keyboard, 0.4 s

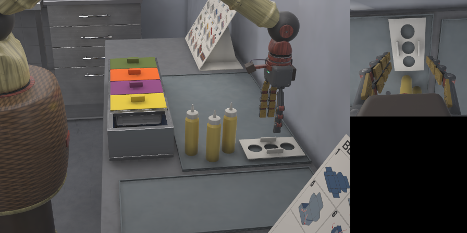R 287 637 1184, 0 100 0, 13 0 -99, 83. Base. Camera 749, 0 47 88, 100 -1 0

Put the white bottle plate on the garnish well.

> d1 f20 s1
